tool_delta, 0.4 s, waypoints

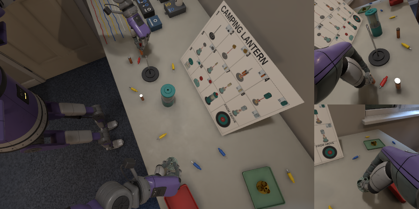R 6 559 -27, 19 85 50, 93 0 -36, 1, tips 15 35 123, 16 56 125, 6 46 63, -10 43 55. L -128 597 492, -13 98 -16, -78 0 63, 2, tips 15 -35 124, 16 -59 125, 7 -45 62, -11 -43 56. Base. Camera 681, -7 94 32, 100 8 0

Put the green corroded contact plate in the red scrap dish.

R381577474484500525499t501511496i501489496m500500500r500499500 L500500500500500500498t501486496i502513496r500500500
